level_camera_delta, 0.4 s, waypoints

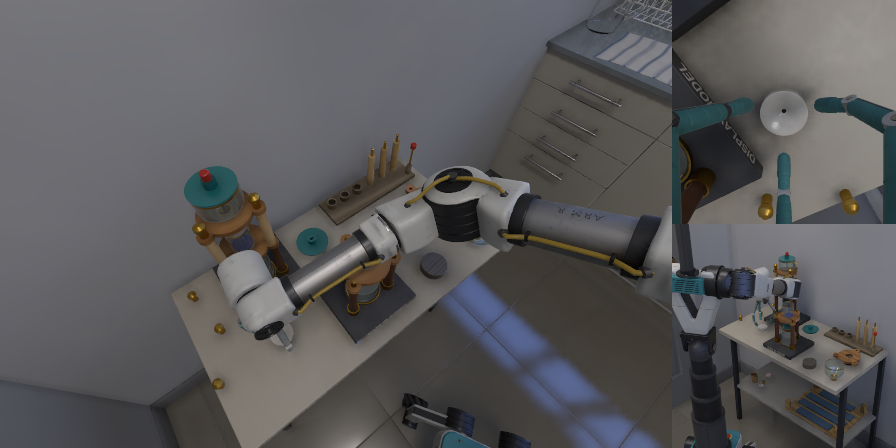R -173 784 224, 0 100 0, -41 0 -91, 73, tips 0 -43 199, 37 22 199, -37 21 199. Base. Camera 835, -3 83 56, 100 4 0

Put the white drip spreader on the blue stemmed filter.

R501523500501500499501t500501500i500499500m501500500 B500500500
